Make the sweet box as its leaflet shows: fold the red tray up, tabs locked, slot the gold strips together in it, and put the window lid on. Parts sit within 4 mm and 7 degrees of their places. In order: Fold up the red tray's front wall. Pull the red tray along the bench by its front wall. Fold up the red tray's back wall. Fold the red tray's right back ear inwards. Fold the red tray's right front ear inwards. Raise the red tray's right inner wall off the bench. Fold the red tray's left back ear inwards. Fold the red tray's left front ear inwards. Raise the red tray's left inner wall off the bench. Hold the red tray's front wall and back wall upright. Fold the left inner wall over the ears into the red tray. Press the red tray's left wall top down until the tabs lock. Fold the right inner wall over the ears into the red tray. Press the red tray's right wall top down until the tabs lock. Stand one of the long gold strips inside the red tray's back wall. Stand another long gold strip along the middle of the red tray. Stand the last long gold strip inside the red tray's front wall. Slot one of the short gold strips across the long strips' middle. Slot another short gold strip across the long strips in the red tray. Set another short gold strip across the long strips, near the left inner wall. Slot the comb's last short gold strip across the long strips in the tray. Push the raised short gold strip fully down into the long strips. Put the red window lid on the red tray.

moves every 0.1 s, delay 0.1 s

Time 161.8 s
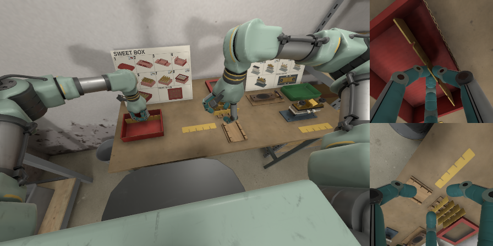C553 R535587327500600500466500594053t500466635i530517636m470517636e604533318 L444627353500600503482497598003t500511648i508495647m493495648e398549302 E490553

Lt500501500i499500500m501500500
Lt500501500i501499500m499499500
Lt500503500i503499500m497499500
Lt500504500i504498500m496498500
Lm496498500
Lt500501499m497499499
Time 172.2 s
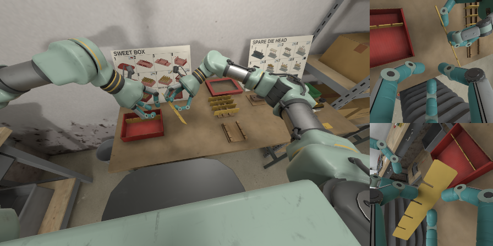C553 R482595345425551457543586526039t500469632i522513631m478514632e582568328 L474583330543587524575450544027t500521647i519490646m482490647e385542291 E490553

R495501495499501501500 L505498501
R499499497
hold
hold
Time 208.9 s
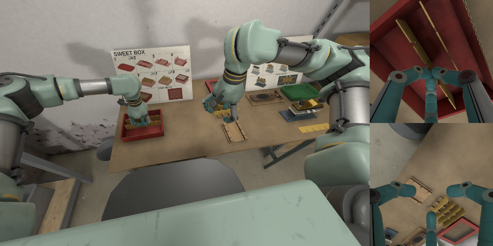C553 R535587327500600501466500594053t500465635i530518635m470517635e604540320 L446628344494600498484501599000t500509644i506496642m494496643e398547302 E490553

Lt500492496i492505494m509505494
Lt500494497i493504496m507504496
Lt500495498i495503497m505503497
Lt500497498i497502498m503502498
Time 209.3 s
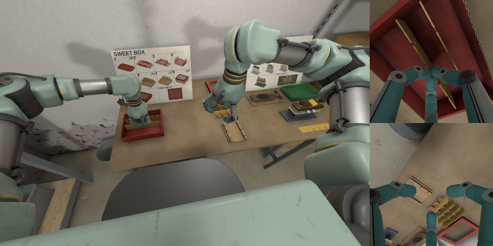C553 R535587327500600501466500594053t500465635i530518635m470517635e604540320 L446628344494600498484501599000t500510644i506496643m494496643e398547302 E490553

Lt500498499i498502499m502502499
Lt500499499i501500500m500501500
L500499499t500498500i500501500
L500500498
L500501498m501501499
Li499501500m500501500
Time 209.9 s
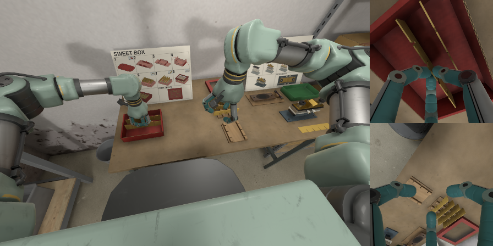C553 R535587327500600501466500594053t500465635i530518635m470517635e604540320 L446628344494600499484501599002t500511645i507495643m493496644e398547302 E490553

L500501498t500499500i501500501m499500501
L500501498t500501500m498500501
Li502499501m498499501
Li502499501m498499501
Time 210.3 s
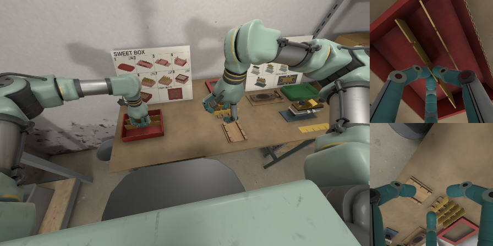C553 R535587327500600501466500594053t500465635i530518635m470517635e604540320 L446628344494600499484501599004t500511646i508495644m492495644e398547302 E490553

hold
Li502500501m498500501
Lt500500501
Li501500501m499500501
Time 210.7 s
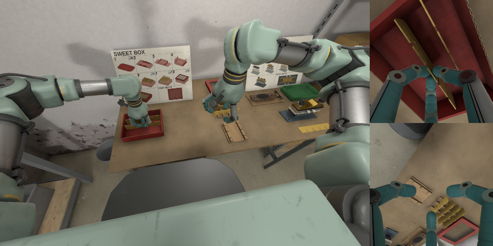C553 R535587327500600501466500594053t500465635i530518635m470517635e604540320 L446628344494600498484501599007t500512646i510494646m490494646e398548302 E490553

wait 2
Li499500500m501500500
L500497499t500497500i498501500m502501500
Lt500495500i497502500m504502500
Lt500499500i497502500
Lt500501500i496503500m499500500
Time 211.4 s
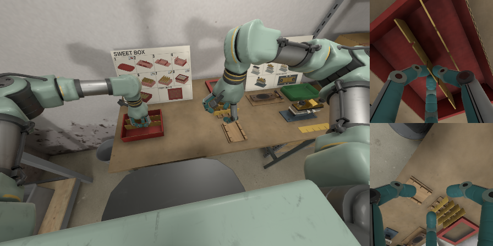C553 R535587327500600501466500594053t500465635i530518635m470517635e604540320 L446628344494600498484501599005t500510647i509494647m491494647e398547302 E490553

Li498502500
Lt500496499i500501499m501501499
Lm503502499
hold
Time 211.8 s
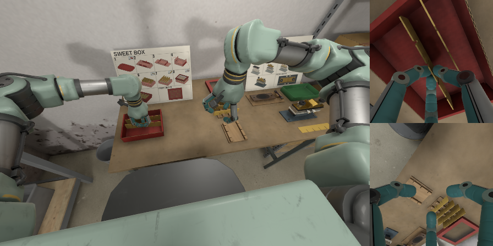C553 R535587327500600501466500594053t500465635i530518635m470517635e604540320 L446628344494600498484501599004t500511647i508495647m491494646e398547302 E490553

L499498499501499500500m501502500
L499498499503496501500
L499497499504493502500
L500497499504494502500
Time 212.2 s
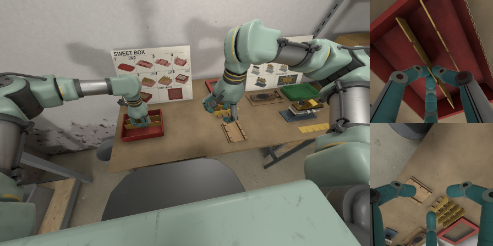C553 R535587327500600501466500594053t500465635i530518635m470517635e604540320 L446628344494600500482499598004t500510647i508495646m492494647e398547302 E490553

L500498499
hold
hold
hold
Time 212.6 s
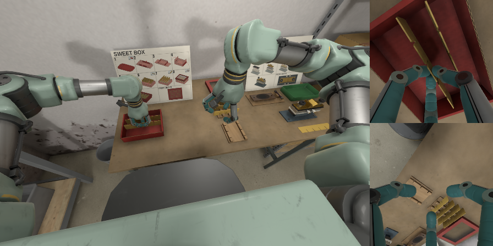C553 R535587327500600501466500594053t500465635i530518635m470517635e604540320 L446627344492600502478496597004t500510647i508495646m492494647e398546302 E490553

hold
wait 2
Lt500499499i500501500m501501499
Lt500499500i500501500m501500500
Lt500502500i501499500m498499500
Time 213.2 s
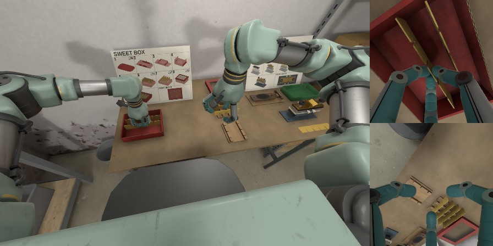C553 R535587327500600501466500594053t500465635i530518635m470517635e604540320 L446627344492600502478496597004t500510647i508495647m492495647e398546302 E490553

Lt500503500i503498500m497498500
Lt500504500i504498500m496498500
Lt500503500i503499500
Lt500501499i501500500m498500500
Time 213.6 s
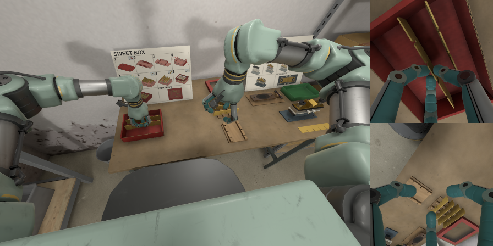C553 R535587327500600501466500594053t500465635i530518635m470517635e604540320 L446627344492600502478496597009t500513648i511493646m490493647e398546302 E490553

hold
hold
hold
hold
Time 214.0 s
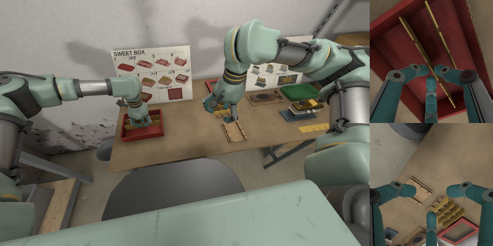C553 R535587327500600501466500594053t500465635i530518635m470517635e604540320 L446627344492600502478496597012t500514647i512493646m488493647e398546302 E490553

hold
L500499498
hold
hold
hold
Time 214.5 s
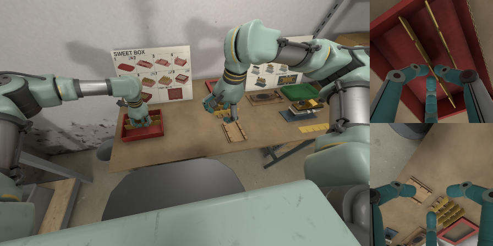C553 R535587327500600501466500594053t500465635i530518635m470517635e604540320 L446628344492600502478496597012t500514647i512493646m488493647e398546302 E490553

hold
hold
hold
hold
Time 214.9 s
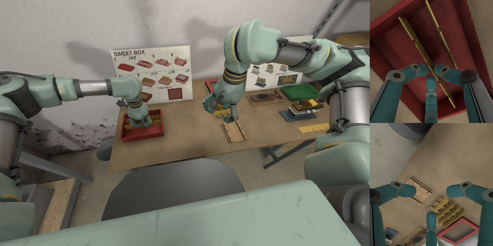C553 R535587327500600501466500594053t500465635i530518635m470517635e604540320 L446628344492600502478496597012t500514647i512493646m488493647e398546302 E490553

hold
hold
L500498500
hold
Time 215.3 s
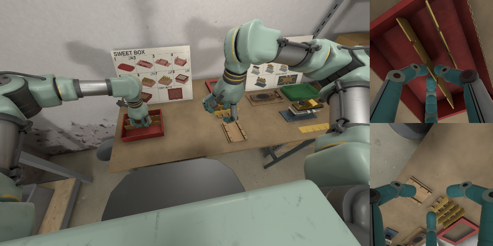C553 R535587327500600501466500594053t500465635i530518635m470517635e604540320 L446628344492600502478496597012t500514647i512493646m488493647e398546302 E490553

hold
hold
hold
Lt500503500i503498500m498499500
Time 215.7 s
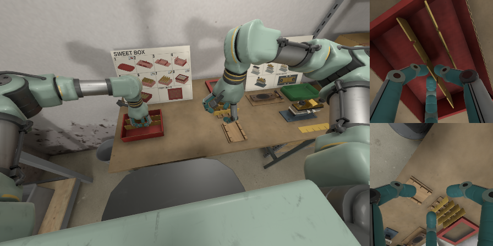C553 R535587327500600501466500594053t500465635i530518635m470517635e604540320 L446627344492600502478496597012t500514647i512493646m488493647e398546302 E490553

hold
Lm498499500
hold
hold
